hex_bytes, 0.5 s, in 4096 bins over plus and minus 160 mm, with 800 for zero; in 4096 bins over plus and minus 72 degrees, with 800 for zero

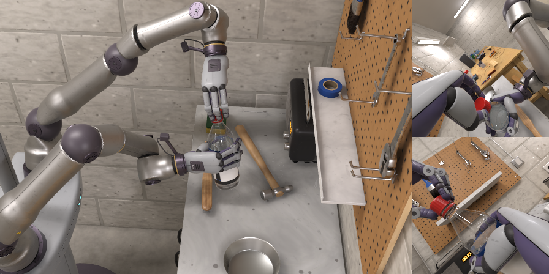R 82 1151 1094, 73 3 68, 66 -29 -69, 34, tips 14 17 135, 24 71 137, 6 63 137, -14 72 133. L 30 1039 1103, 15 95 -27, 9 26 96, 25, tips 16 -34 136, 25 -75 138, 5 -76 137, -14 -71 134. Camera 1313, 0 72 70, 100 0 0

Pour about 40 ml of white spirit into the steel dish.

8008007FF800800800D328008008008008008008008008008008008008017FF800800800800B907BFA1A8FA81B67189180070C8538037D7800
